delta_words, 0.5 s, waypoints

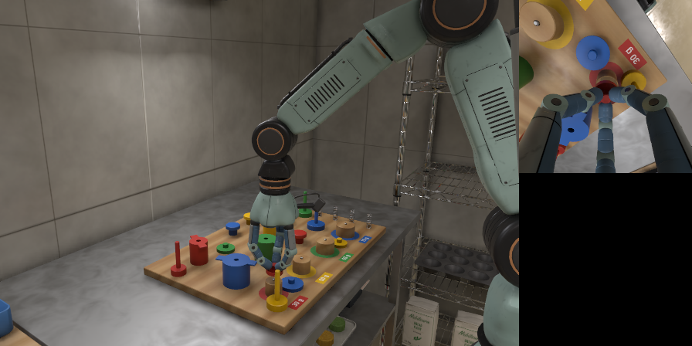R 31 385 740, 0 100 1, -32 1 -95, 9, tips 0 -12 146, 12 7 146, -10 6 146. Base. Camera 477, 0 26 97, 100 0 0

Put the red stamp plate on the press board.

R down 6 near 1 cw 1 close 9t500507496i491494495m508496495 B500500500
